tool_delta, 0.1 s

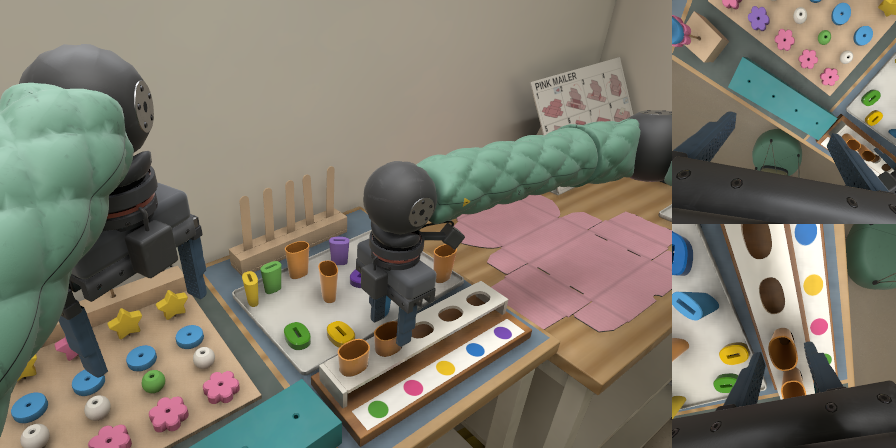R 73 502 522, 0 100 0, 56 0 -83, 48. L -182 328 349, 0 100 0, 53 0 85, 110. Camera 601, -1 54 84, 100 1 0

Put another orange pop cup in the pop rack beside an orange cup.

R502490484500500492500 L500500500500500500500
